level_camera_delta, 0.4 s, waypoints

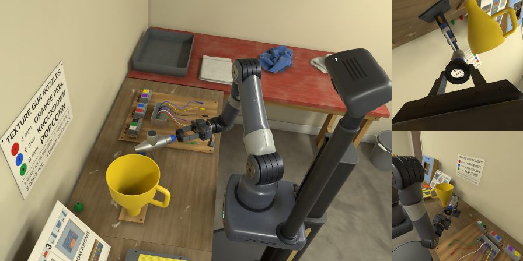R 39 997 1030, -88 0 -48, 47 -20 -86, 53. Base. Camera 1186, 7 68 73, 99 -10 0

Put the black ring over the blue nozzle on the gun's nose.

R492499493500499500489 B500500500
